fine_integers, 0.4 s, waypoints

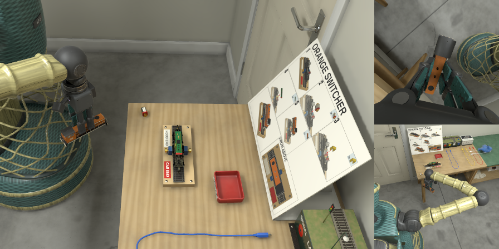R 481 -347 824, 0 0 -100, -77 64 0, 22. Camera 871 -1079 1715, -7 67 -74, 98 18 7
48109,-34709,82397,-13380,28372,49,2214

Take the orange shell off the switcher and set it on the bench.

53503,-36430,92749,-18694,25253,136,149
